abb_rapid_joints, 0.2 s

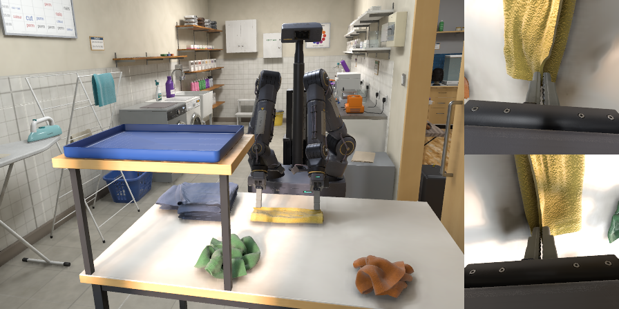R joints -55 42 -49 125 -59 -6 -18, 469 -122 833, 53 4 -85, 85 6 53, 3. L joints -61 46 -49 125 -1 0 -62, 461 102 834, 53 3 -85, -84 -6 -53, 3. Torso joints 441. Base. Camera 1809 97 1415, -94 -22 -27, -22 97 -3
T_ROB_R: MoveAbsJ [-54.6,42.2,-48.7,125.2,-58.8,-5.6,-18.4], vmax, fine, tool0;
T_ROB_R: g_MoveTo 2.9;
T_ROB_L: MoveAbsJ [-61.5,45.6,-49.1,124.7,-0.9,0.0,-62.0], vmax, fine, tool0;
T_ROB_L: g_MoveTo 3.3;
Set_torso [441.4];
Set_base [0.0,0.0,0.0];

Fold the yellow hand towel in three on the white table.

T_ROB_R: MoveAbsJ [-47.7,37.9,-39.7,123.9,-62.1,1.3,-18.5], vmax, fine, tool0;
T_ROB_R: g_MoveTo 12.9;
T_ROB_L: MoveAbsJ [-60.1,44.3,-47.9,123.5,-1.7,3.0,-62.7], vmax, fine, tool0;
T_ROB_L: g_MoveTo 13.3;
